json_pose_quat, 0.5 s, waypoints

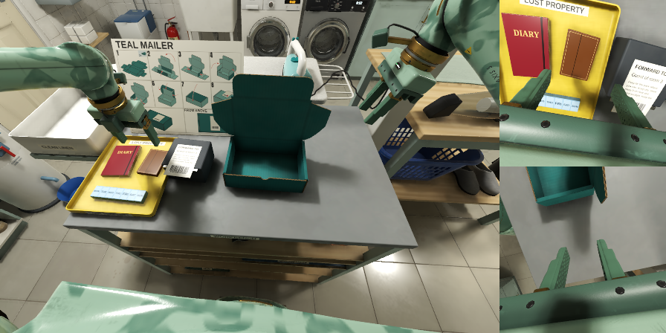R 546 -229 225, 0 26 -96, 100 2 1, 41. L 484 355 129, 7 0 -100, -2 -100 0, 87. Base. Head 6 53. Camera 132 6 526, 59 7 -80, 11 -99 0
{"right": {"position": [0.546, -0.229, 0.225], "rotation": [0.093, -0.692, -0.709, -0.096], "gripper": 0.041}, "left": {"position": [0.484, 0.355, 0.129], "rotation": [0.002, 0.999, -0.009, 0.035], "gripper": 0.087}, "base": [0.000, 0.000, 0.000], "head": [0.112, 0.930]}

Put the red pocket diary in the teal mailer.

{"right": {"position": [0.546, -0.228, 0.226], "rotation": [0.093, -0.692, -0.709, -0.095]}, "left": {"position": [0.487, 0.464, 0.071], "rotation": [0.001, 0.998, 0.058, 0.006], "gripper": 0.103}}
